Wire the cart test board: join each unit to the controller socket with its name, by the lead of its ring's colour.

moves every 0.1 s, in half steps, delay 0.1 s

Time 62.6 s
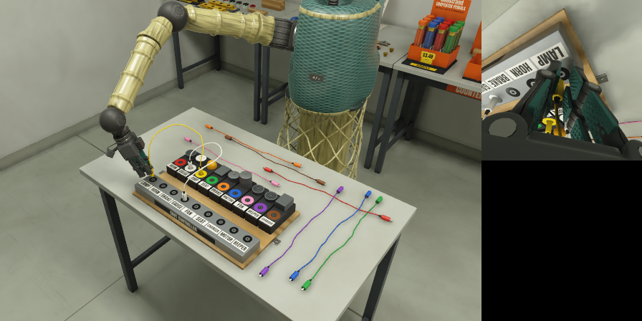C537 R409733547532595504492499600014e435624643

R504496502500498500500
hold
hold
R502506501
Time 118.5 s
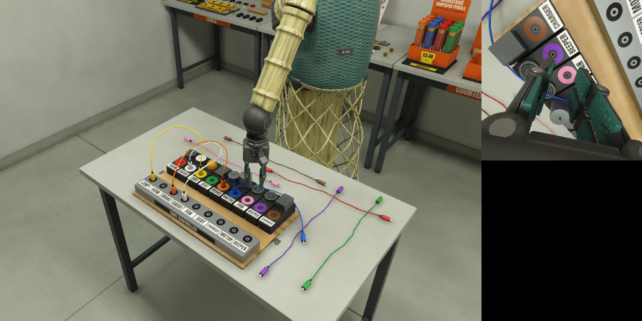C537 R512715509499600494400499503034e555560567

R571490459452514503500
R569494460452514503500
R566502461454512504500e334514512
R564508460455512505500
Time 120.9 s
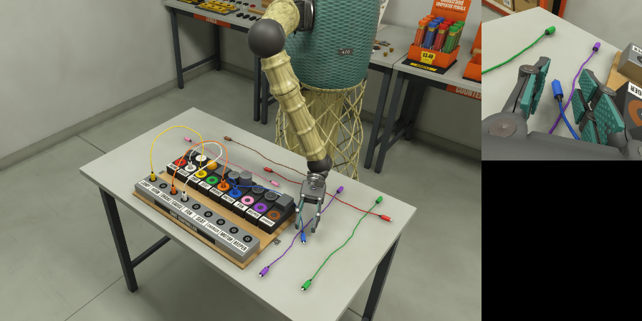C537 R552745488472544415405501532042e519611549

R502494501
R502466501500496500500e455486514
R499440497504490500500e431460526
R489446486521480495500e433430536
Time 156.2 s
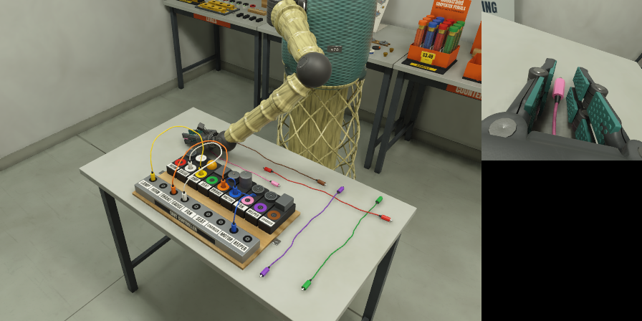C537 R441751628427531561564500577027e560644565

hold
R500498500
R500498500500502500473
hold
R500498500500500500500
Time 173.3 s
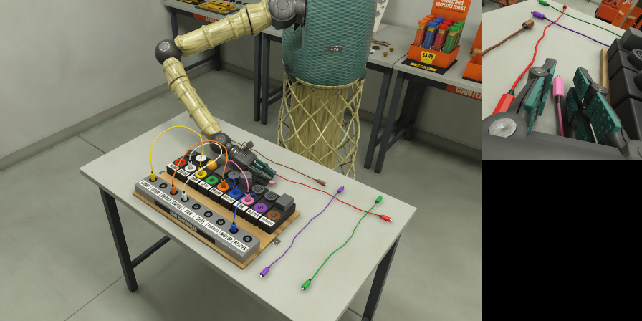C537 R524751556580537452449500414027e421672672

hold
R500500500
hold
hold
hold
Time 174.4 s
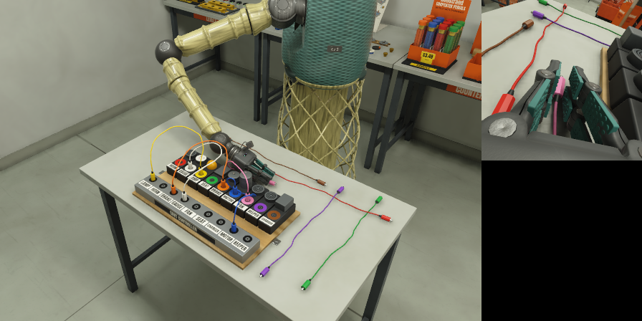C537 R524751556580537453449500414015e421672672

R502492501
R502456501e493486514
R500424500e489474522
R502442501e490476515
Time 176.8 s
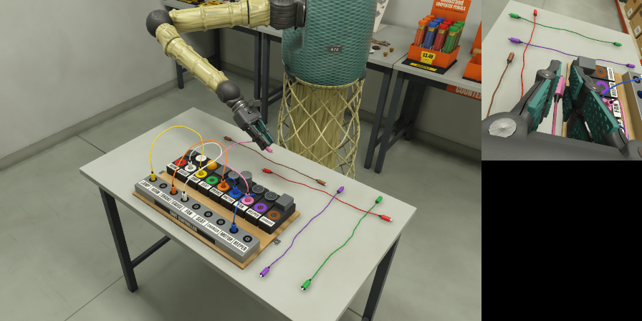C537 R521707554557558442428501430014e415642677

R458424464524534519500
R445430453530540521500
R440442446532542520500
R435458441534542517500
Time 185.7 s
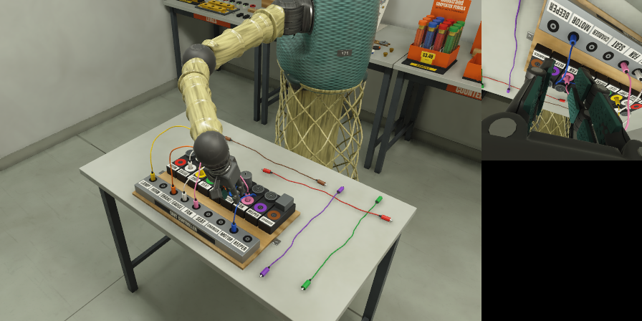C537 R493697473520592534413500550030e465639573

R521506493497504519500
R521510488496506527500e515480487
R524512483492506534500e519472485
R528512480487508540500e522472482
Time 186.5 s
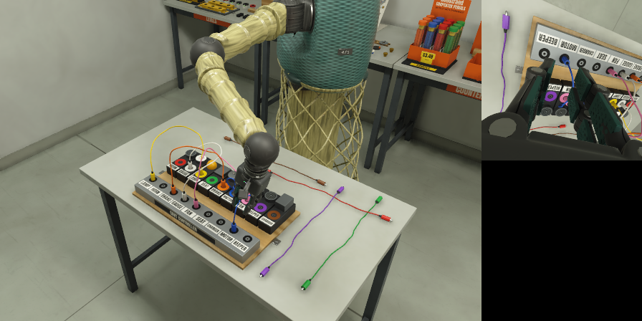C537 R503701467477596519426470560030e474630567

R531492469459502547500e536446482
R531488469456500545500e540444482
R531482469453496541500e541442485
R530480470451490536500e539440488
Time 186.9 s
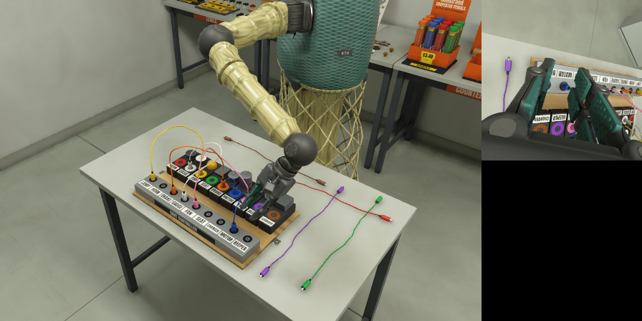C537 R509700460445583493440466572030e482618563

R528478476451486532500e534440494
R525476481454484526500e536440495
R526476484457482519500e537438498
R523476489462480515500e533442501
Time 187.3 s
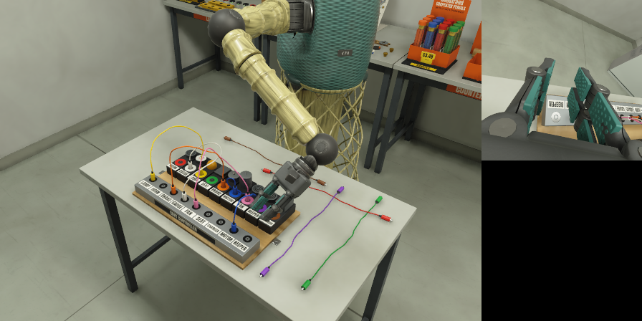C537 R514696454430560461439479577030e490606561

R521478495466480510500e530448502
R516482499471480508500e528454503
R510486503477482506500e524456505
R509490504483484503500e522460506
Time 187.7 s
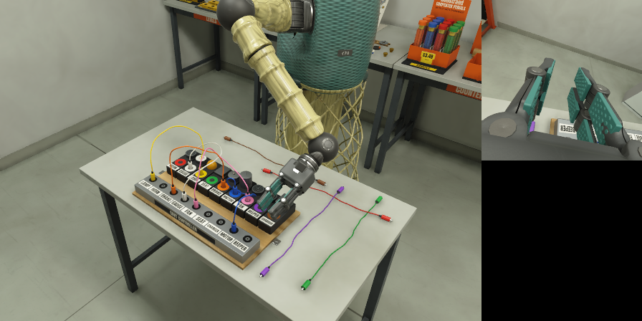C537 R519691452433540437429493571030e497594561

R506490505487486500500e517466506
R504492504490490502500e513476504
R502496505495494502500e508486502
R501496503497496501500
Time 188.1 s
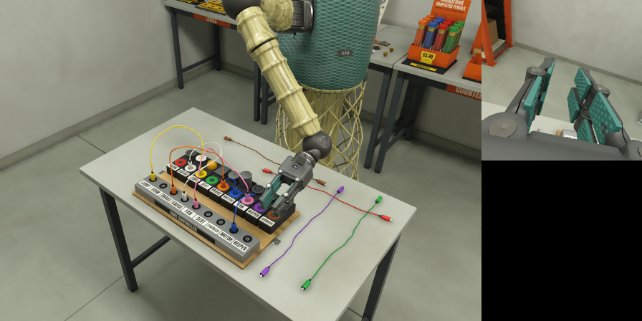C537 R520689453440532427422499563030e501587562

R502498501498498499500
hold
hold
hold
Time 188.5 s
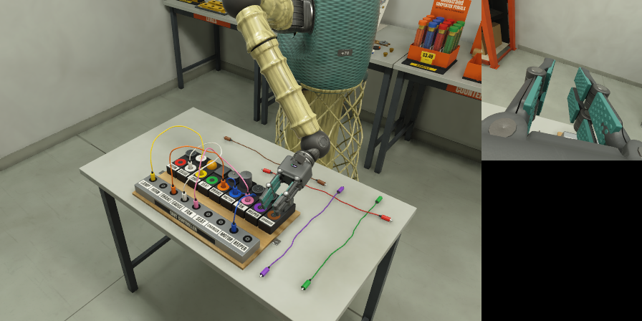C537 R520689454442531425421500562030e501586563

hold
hold
R502498501
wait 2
R502502501500500500512
R502522501
R502552501
R500592500e521558470
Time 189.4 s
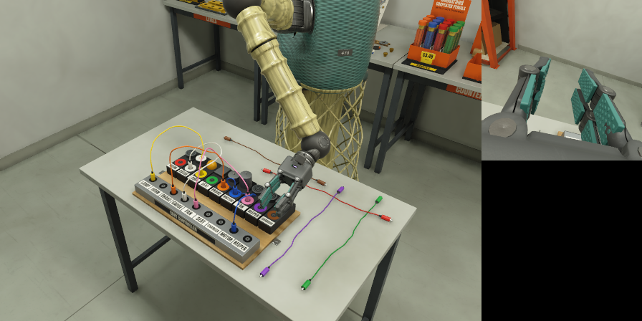C537 R520691454441531425421500562042e501587562

R500622500e528580462
R502634501e528592462
R501632503e526598466
R501628503e528596471
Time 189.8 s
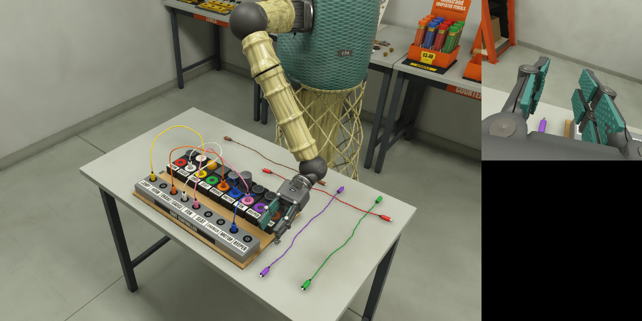C537 R520715454441531425421500562042e506603555

R501620503
R501598503
R501572503
R501536503
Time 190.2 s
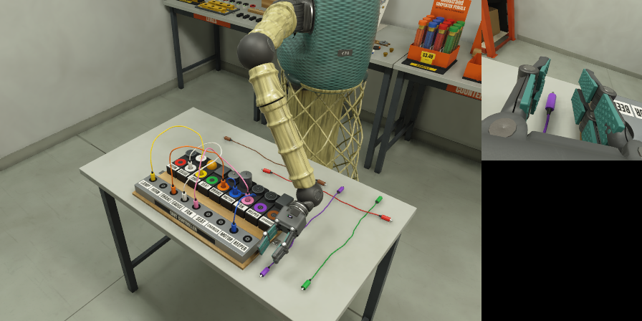C537 R520741454441531425421500562042e512623550

hold
R502498501
hold
hold
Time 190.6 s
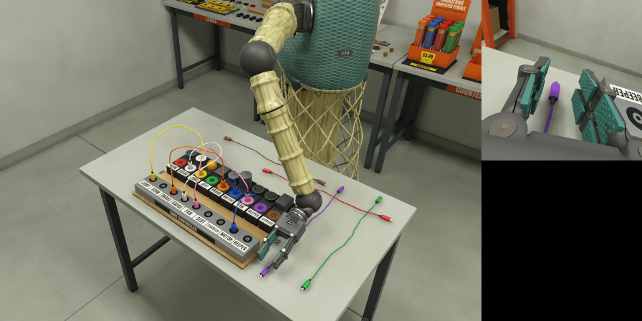C537 R520745454441531425421500562042e513628549

R500502496500502500500
R501504494500504500500
R504506493500504500485
R503508495
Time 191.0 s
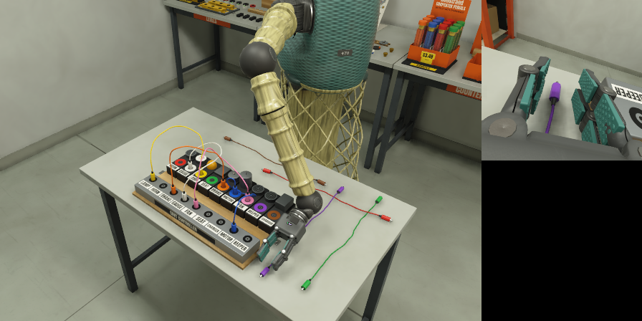C537 R520746453440531426422500563042e513629549

R501510498
R500510500
R500510500
R498510499
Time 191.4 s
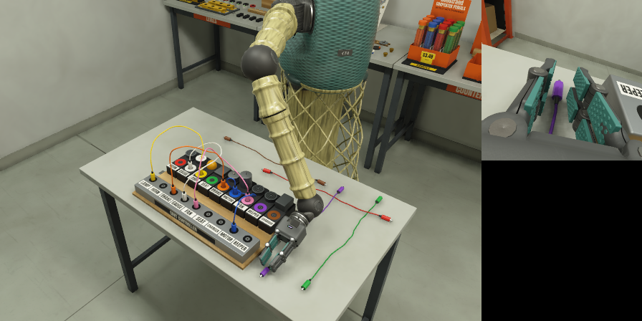C537 R520748452440531426423500563027e514631548

R496510498
R496508496
R494506495
R496506496
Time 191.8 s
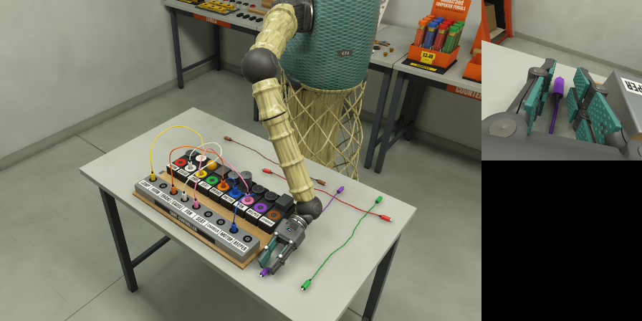C537 R519750452440531426423500563027e515633548

R502498501
R504500502
hold
hold
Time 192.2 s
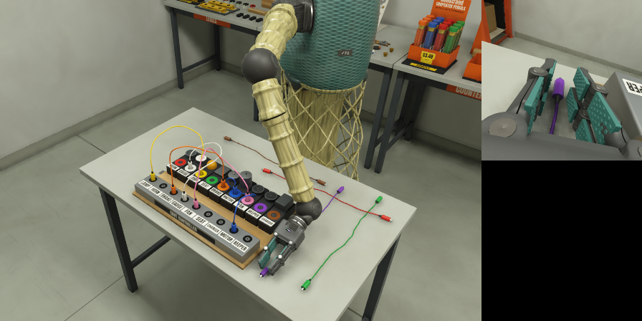C537 R519751451440531426423500563027e515633548

hold
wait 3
R502498501500500500490
R502498501500500500490
R500498500500500500473
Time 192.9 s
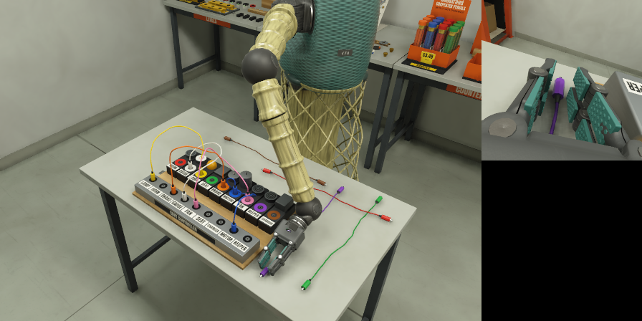C537 R519751451440531426423500563023e515633548

hold
hold
hold
R502492501
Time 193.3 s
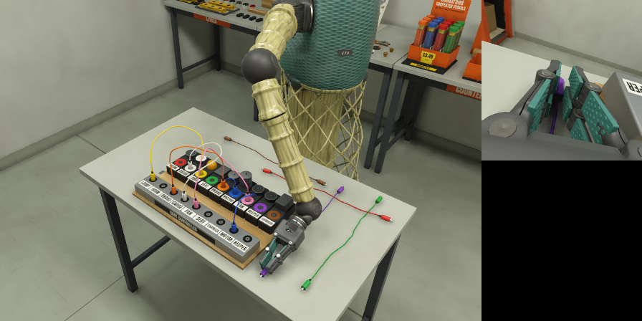C537 R519751451440531426423500563014e515633548

R502454501
R500422500
R500438500
R500478500500500500500
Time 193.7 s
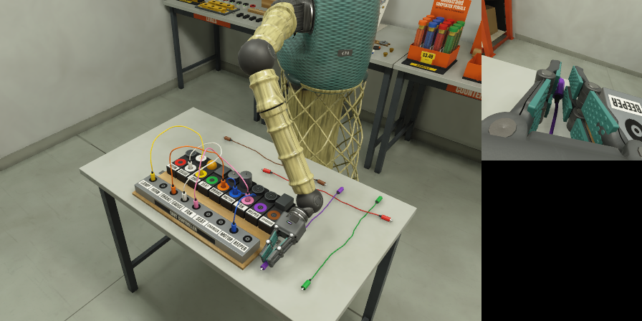C537 R519740451440531426423500563014e512626549

hold
hold
hold
R501496503
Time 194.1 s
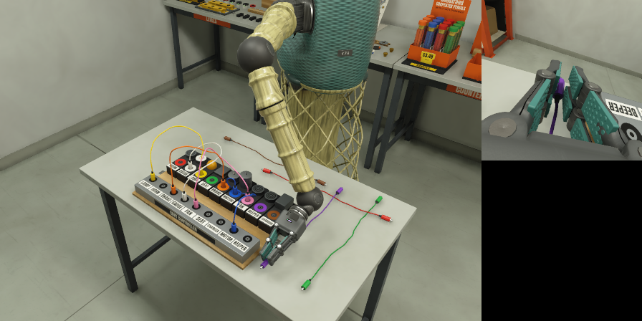C537 R519740451440531426422500563014e511624550

R501496503
R499496502
hold
hold
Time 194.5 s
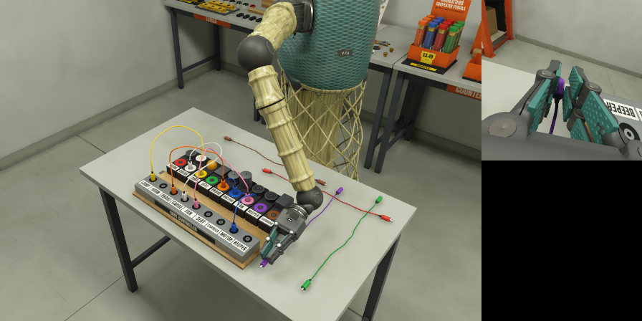C537 R519739451440531426422500563014e511624550

hold
hold
R500460504504498497500
R502420510508496493500e468420520
R506392528514496489500e452392534
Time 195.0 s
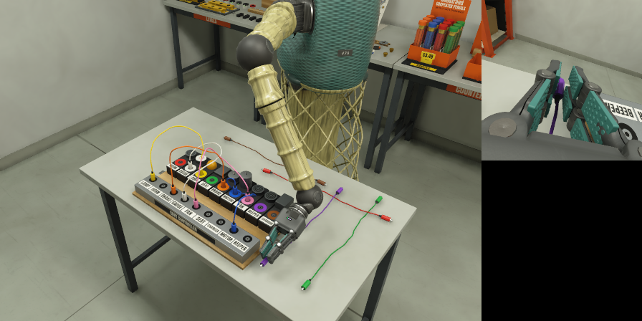C537 R519736452441532426422500563014e509621550

R512388548518494486500e440382549
R519400570521492484500
R525418590527490482500
R529440604530490479500
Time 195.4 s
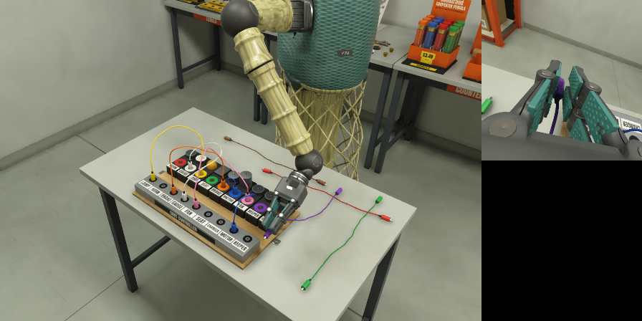C537 R521714462448547428419500559014e497597560

R532456612533488478500
R534472617535488479500e443438566
R535482615539488479500
R536490616542486478500
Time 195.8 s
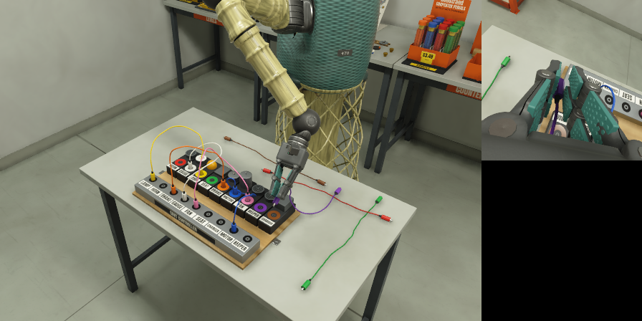C537 R528704485463569437414500551014e482580575

R535492615543486477500
R533494614545486477500
R535494615546486480500
R530498615546484483500
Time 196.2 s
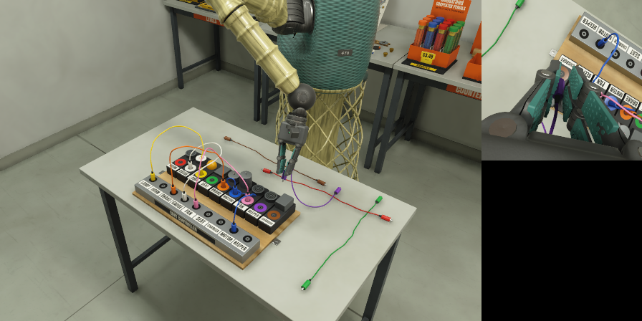C537 R535702510481589459409500542014e472573588

R515498601546484483500
R475500532543488485500e446538527
R437502456538490485500
R424508409536490486500
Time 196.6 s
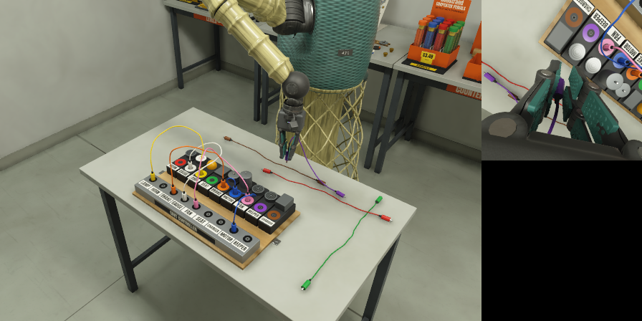C537 R536701528495599487405499531014e462575595

R428512393531490491500
R435520397529490494500
R440534404527490495500
R450564420524490496500
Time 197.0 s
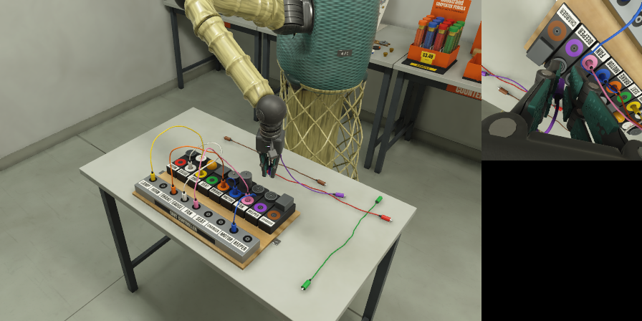C537 R520704506503599513403500524014e462588587

R464594442520492496500
R484610479514496498500
R501606516509496500500
R509570545
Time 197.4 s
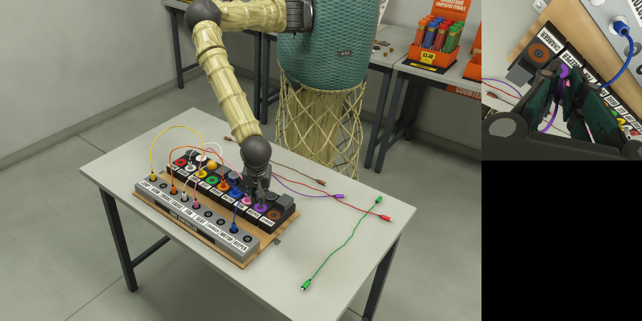C537 R512722494506595530402500519014e471605573

R512534557
R507508539
R504504515
hold
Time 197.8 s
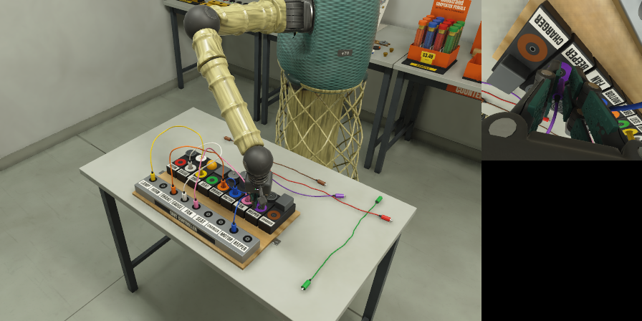C537 R514732503505595530402499518014e469608574

hold
hold
R501496503
hold
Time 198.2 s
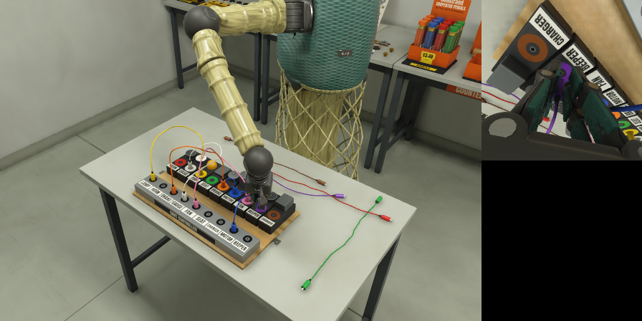C537 R514732503505595531402499518014e469608573

hold
hold
hold
R502506501
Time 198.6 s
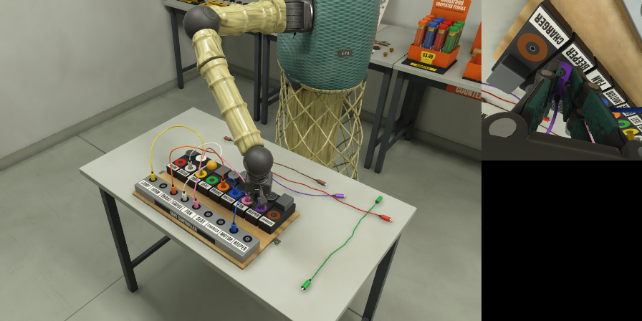C537 R514732503505595531402499518014e469608574

R502514501
R502514501
R502510501
R500508500498500499500
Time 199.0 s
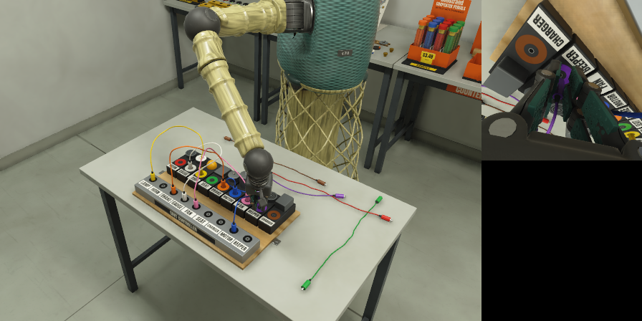C537 R514734503505595531402499518014e469609573

R500508500
R500512500
R500518500
R500520500
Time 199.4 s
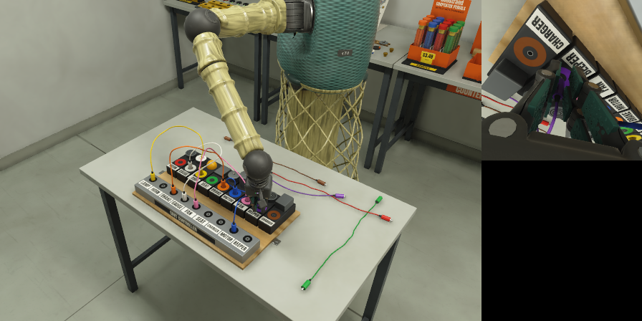C537 R514736503505595531402500518014e469611573

R500524500
R499526502
R499528502
R499528502
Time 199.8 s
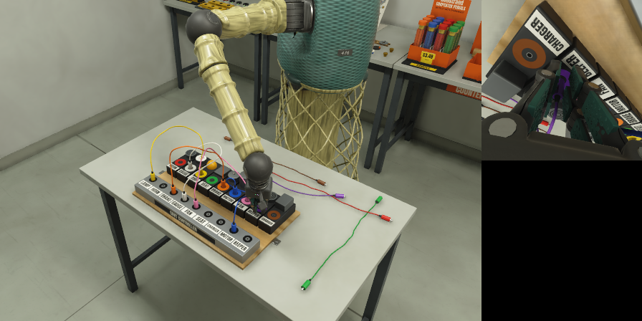C537 R514737503505595532402499517014e470612572

R499520502
R499510502
R499502502
R499498502
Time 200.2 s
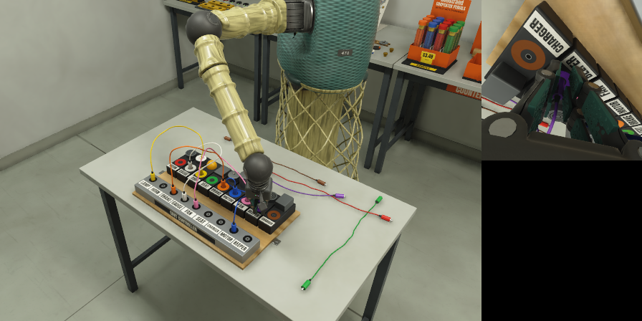C537 R514738503505595531402500517014e470612572

hold
hold
hold
R500500500500500500515
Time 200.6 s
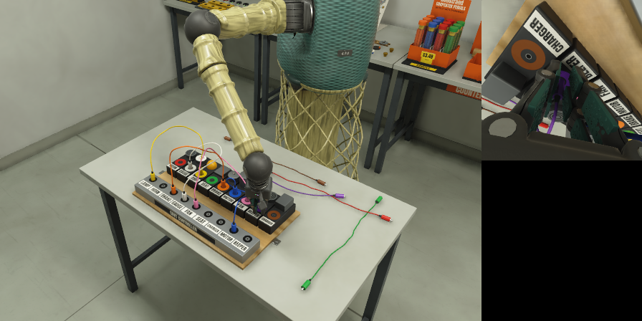C537 R514738503505595530402500518014e469611572

hold
hold
R502498501
R502478501
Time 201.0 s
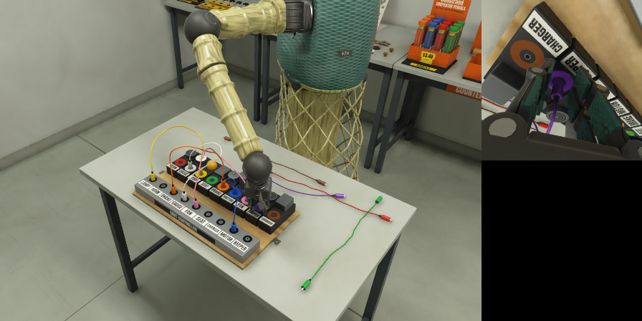C537 R514738503505595530402500518030e469611572

R504444502497498501500
R507416504485492504500
R516402508469484505500
R527402513458476504500
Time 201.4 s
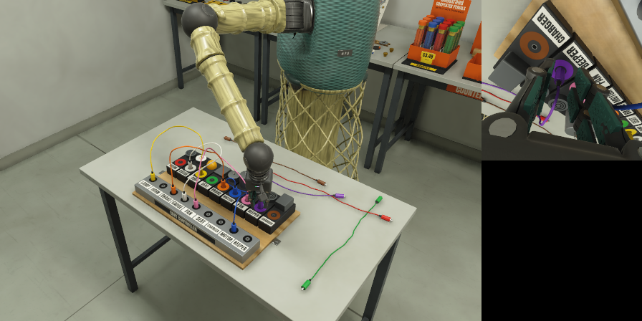C537 R514728503504597526401500515030e467604576

R539410517454472502500
R548422519453472501512
R555436525453470499500
R562446528453468495500
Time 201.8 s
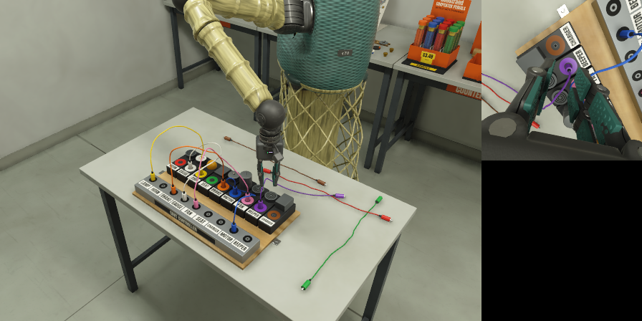C537 R522708507500600492400500495030e458589591

R568454534453466490500
R570464534455466487500
R572476535458464486500e447542545
R574484536460460482500
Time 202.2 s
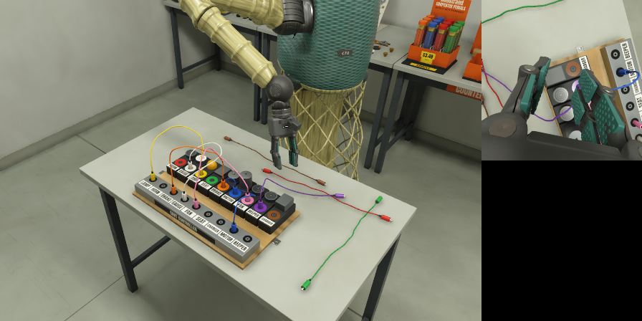C537 R537698514512591459404500471042e450585603

R574490536461458479500
R574496536462458477500
R576502535465456476500
R575510533472454475500
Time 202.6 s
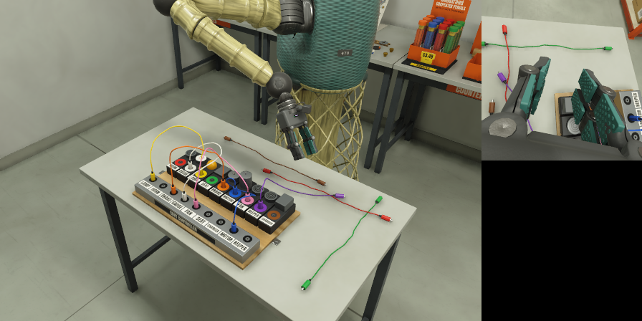C537 R553695522539572443418500443042e438601611

R569520527478456476500
R565528526484458479500
R562540524487456480500
R558550522489456481500
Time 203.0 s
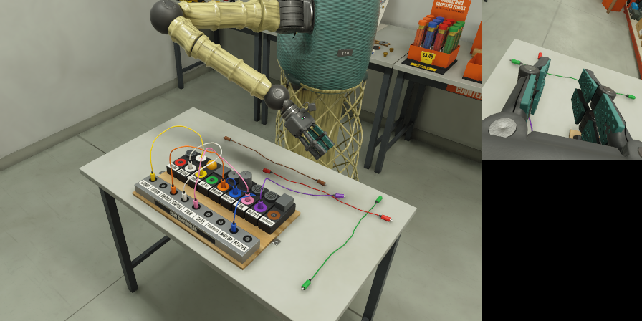C537 R569698529568554450441500420042e435615610

R556566518493456483500
R553582515494454486500
R544598510496452489500
R535610506499454493500e561546416
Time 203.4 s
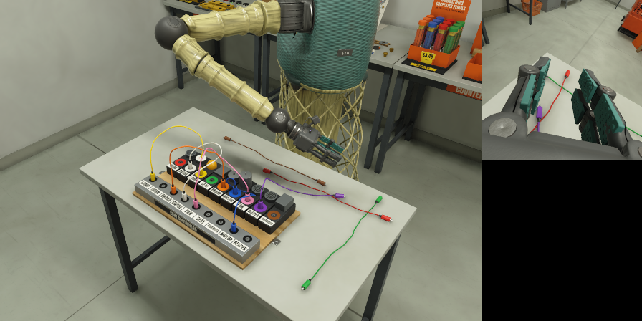C537 R581711534587542474471500404042e441626600

R523614503500460496500e564550420
R514612503499466497500e567550428
R507592499501476498500e553542446
R504574500500486500500e536542467
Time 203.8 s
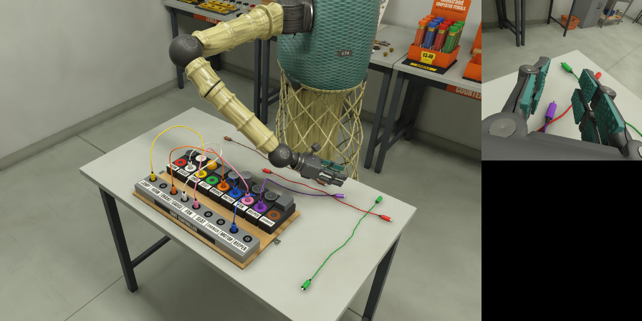C537 R587735535593537502502500400042e454636583

R502548501499494502500
hold
hold
hold
